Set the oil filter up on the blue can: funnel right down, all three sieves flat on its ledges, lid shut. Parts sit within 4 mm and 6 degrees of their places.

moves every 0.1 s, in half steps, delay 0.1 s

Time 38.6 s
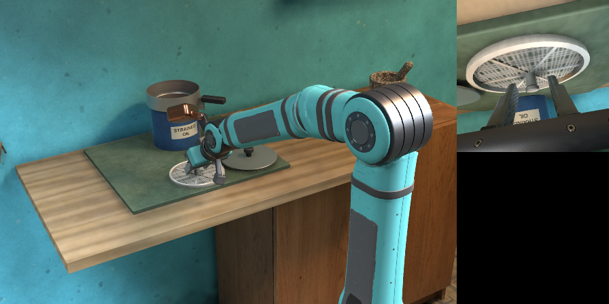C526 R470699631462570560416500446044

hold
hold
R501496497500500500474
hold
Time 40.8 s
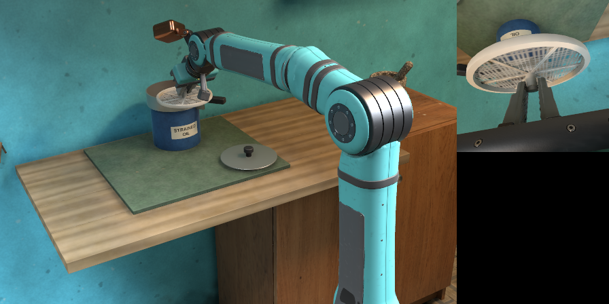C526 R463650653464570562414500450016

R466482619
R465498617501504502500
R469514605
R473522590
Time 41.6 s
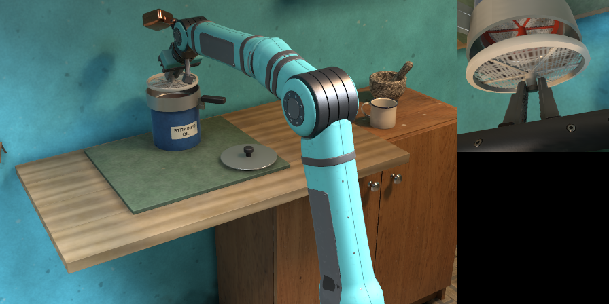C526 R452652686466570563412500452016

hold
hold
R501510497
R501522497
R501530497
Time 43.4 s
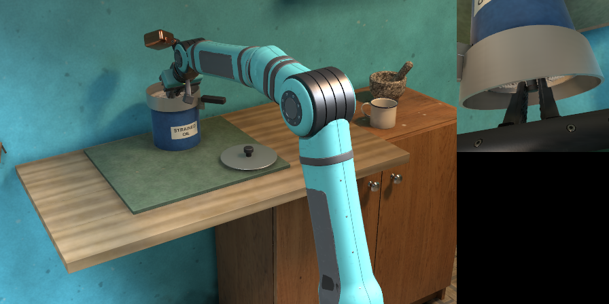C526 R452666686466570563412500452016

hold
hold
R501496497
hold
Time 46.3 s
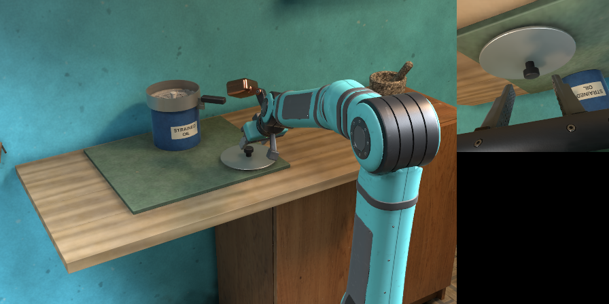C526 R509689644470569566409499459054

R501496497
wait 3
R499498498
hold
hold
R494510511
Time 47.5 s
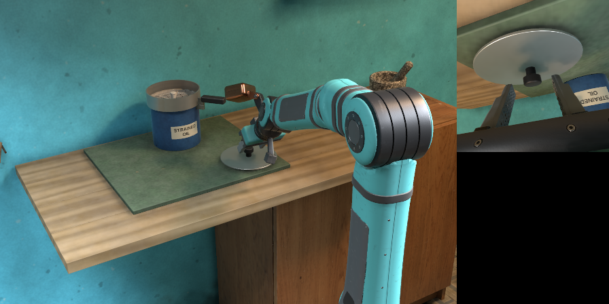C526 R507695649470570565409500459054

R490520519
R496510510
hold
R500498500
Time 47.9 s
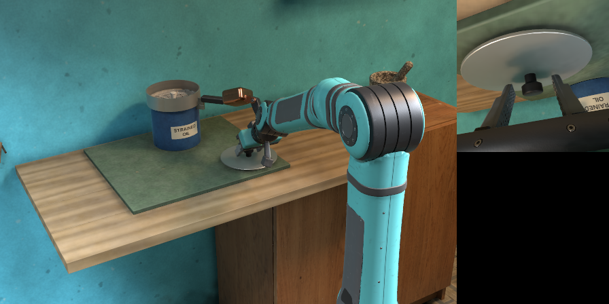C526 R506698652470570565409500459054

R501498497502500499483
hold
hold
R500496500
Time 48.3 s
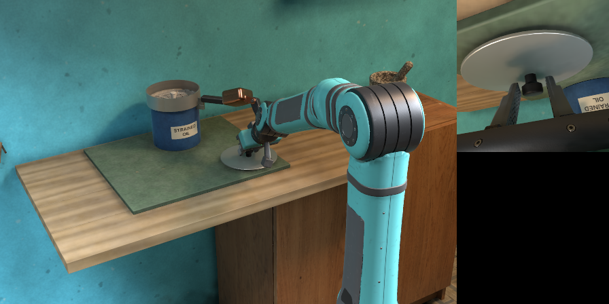C526 R506698652470569566409500459037

R500498500500500500463
hold
hold
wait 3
R510478492
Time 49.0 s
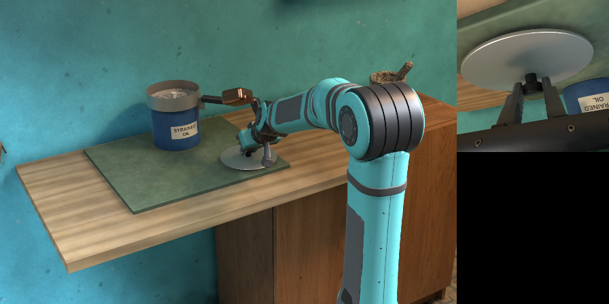C526 R506698652470569566409500459027

R518454486
R531422479
R538400472
R539386474
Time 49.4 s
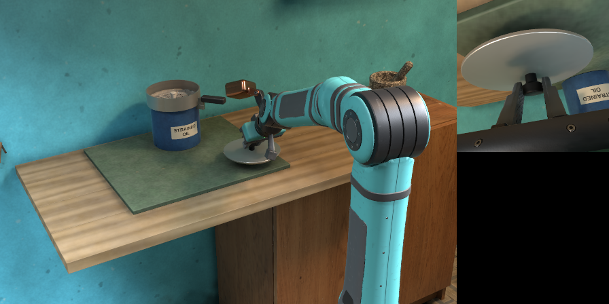C526 R509690650470569566409500459027

R533378476
R517378489500498500500
R496380501
R467388520500496500500
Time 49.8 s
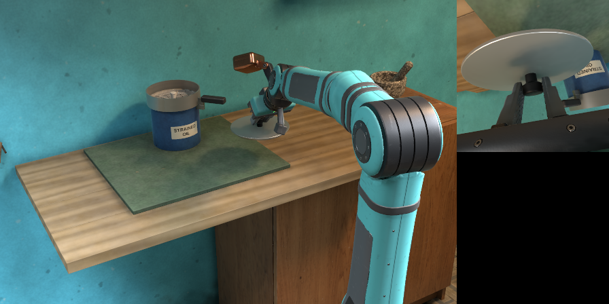C526 R514667647470570565409500458027

R443400536
R422418548
R409436558500496500500
R401452561
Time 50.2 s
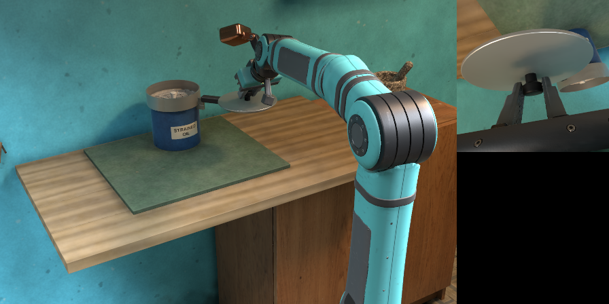C526 R504654653470570565410500457027

R397466565503496501500
R395476565503496501500
R395482565503496501500
R393488566501496502500
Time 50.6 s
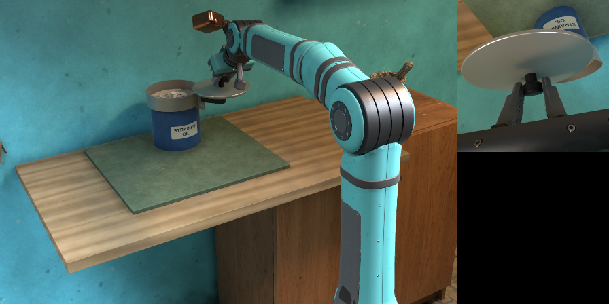C526 R486648664468570564411501455027

R393494566501496502500
R395500567501496502500
R398504564
R409508558
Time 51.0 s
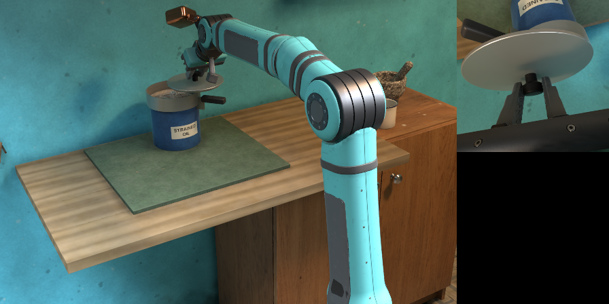C526 R468648676467570563412500453027

R420510549503498501500
R440510539
R457510528
R478506515
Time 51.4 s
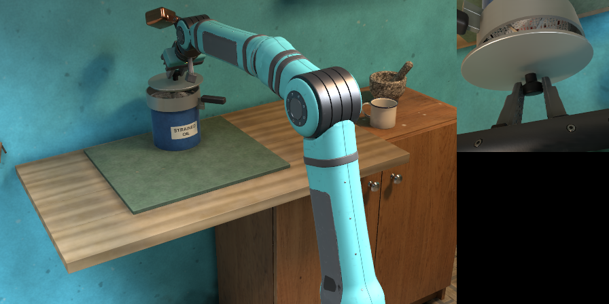C526 R453651685466569563412500452027

R491500506
hold
hold
hold
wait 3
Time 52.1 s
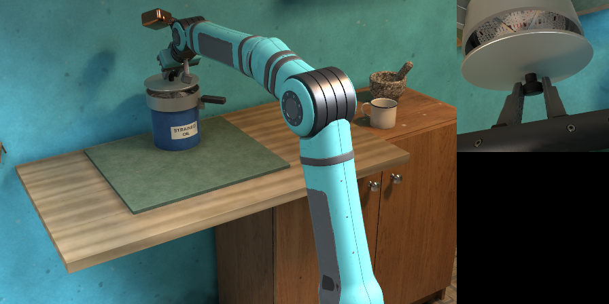C526 R452651686466569564412500452027

R506494498
hold
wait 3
R501506497
R503514497
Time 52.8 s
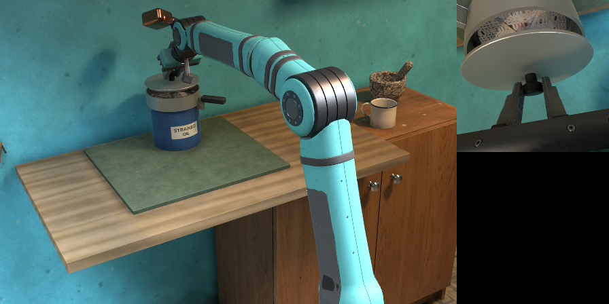C526 R452651686466569564412500452027

R503522497
R504522499
R504520499
R502516499
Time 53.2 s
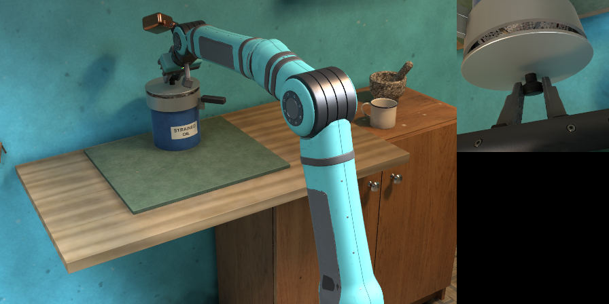C526 R452655686466569564412500452027

hold
hold
R503498497
hold
hold
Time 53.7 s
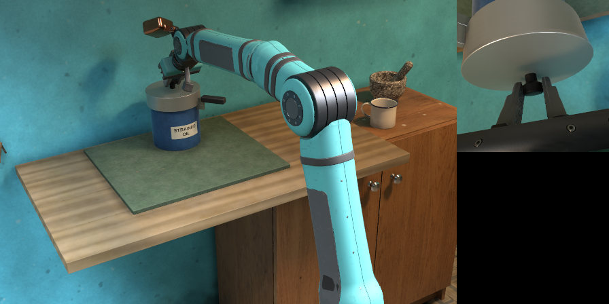C526 R452657686466569564412500452027

R502498499500500500533
hold
hold
hold
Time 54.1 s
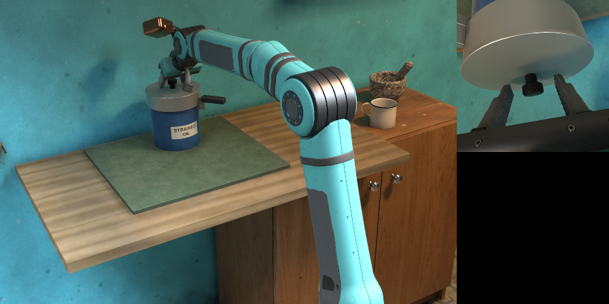C526 R452657686466569564412500452060

R506488489500500500540
R515474477500500500540
R524454458500500500529
R533434442
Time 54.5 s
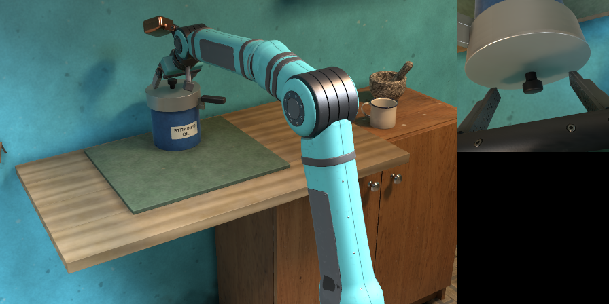C526 R453655684466569563412500452109

R538420429
R543414423
R541416425
R538426433
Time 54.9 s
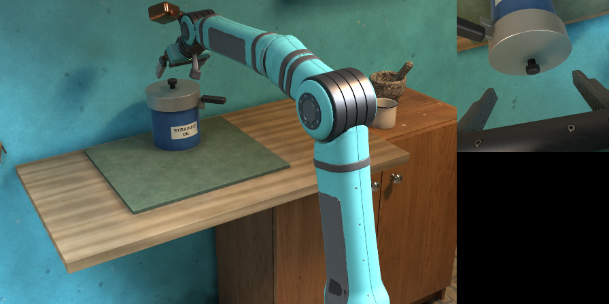C526 R460642673466569564412500452110

R530440445
R524454458
R517466472
hold
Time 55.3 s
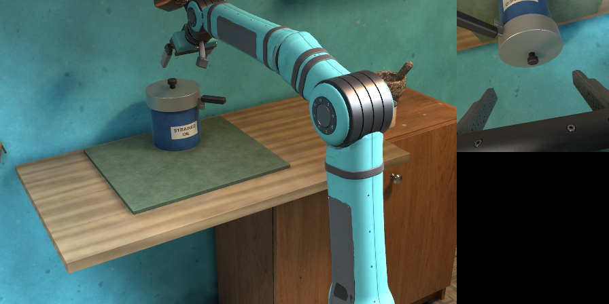C526 R465633664466569564412500452110

hold
R503496497
hold
hold
hold
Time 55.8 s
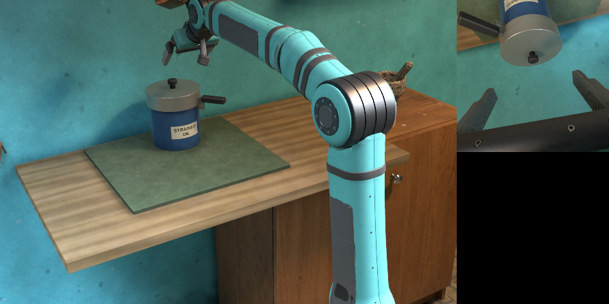C526 R465631663466569563412500452110

hold
hold
hold
hold
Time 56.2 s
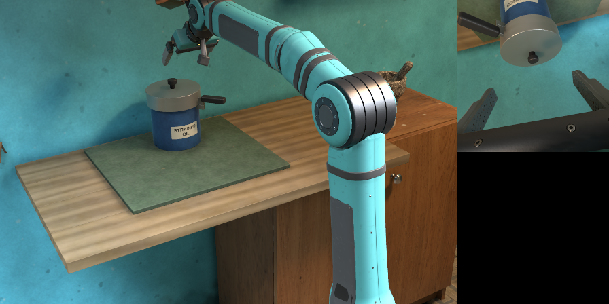C526 R465631663466569563412500452110

hold
hold
hold
hold
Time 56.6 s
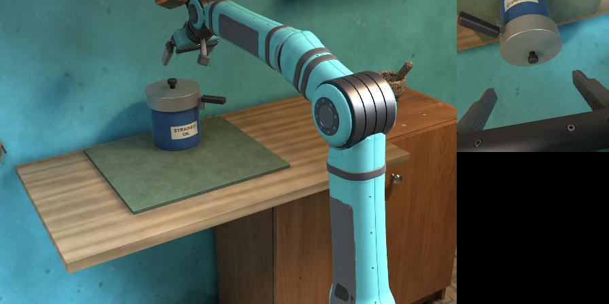C526 R465631663466569563412500452110

done
